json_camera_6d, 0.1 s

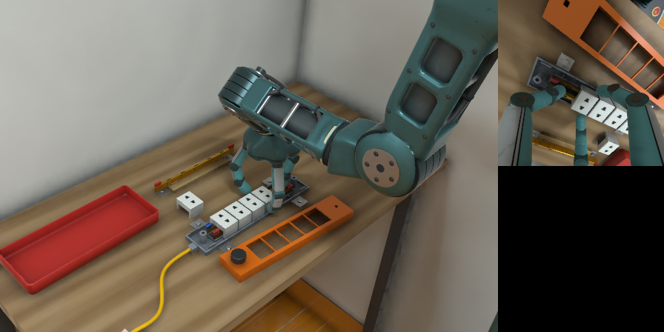R 32 46 1097, -6 79 61, -71 39 -58, 57, tips 0 -37 152, 32 19 152, -32 18 153. Base. Camera 733, 5 -79 -61
{"arm": {"position": [0.032, 0.046, 1.097], "rotation": [0.698, 0.466, -0.544, -0.714, 0.394, -0.579], "gripper": 0.057, "thumb": [0.000, -0.037, 0.152], "index": [0.032, 0.019, 0.152], "middle": [-0.032, 0.018, 0.153]}, "base": [0.000, 0.000, 0.000]}

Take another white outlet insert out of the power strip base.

{"arm": {"position": [0.031, 0.048, 1.098], "rotation": [0.698, 0.467, -0.543, -0.714, 0.394, -0.578], "gripper": 0.057, "thumb": [0.000, -0.036, 0.153], "index": [0.032, 0.018, 0.153], "middle": [-0.032, 0.018, 0.153]}, "base": [0.000, 0.000, 0.000]}
